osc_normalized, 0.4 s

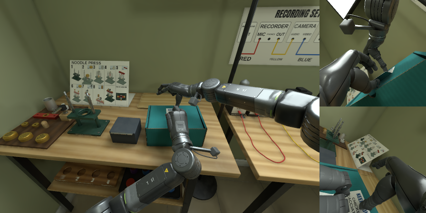R 672 34 159, 27 48 -84, 42 72 55, 96, tips 15 -12 122, 23 103 125, 6 106 125, -10 40 66, -21 39 60. L 569 -11 140, 85 22 -49, -49 -4 -87, 22, tips 15 -26 124, 24 -63 125, 6 -63 125, -10 -39 63, -22 -40 58. Base. Head 6 29. Camera 126 8 492, 82 9 -56, 11 -99 -1

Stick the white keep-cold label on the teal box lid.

[0.000, 0.000, 0.000, 0.000, 0.000, 0.000, -1.00, 0.000, 0.024, 0.006, 0.000, 0.000, 0.000, 0.000, 0.000, 0.000, 0.000, 0.000, 0.000, 0.000, 0.000, 0.000, -0.027, -0.006, 0.015, 0.000, 0.000, 0.000, 0.59, -0.007, -0.018, 0.001, 0.000, 0.000, 0.000, 0.000, 0.000, 0.000, 0.000, -0.006, 0.003, 0.002, 0.005, 0.011, 0.000, 0.000, 0.000, 0.000, 0.000]
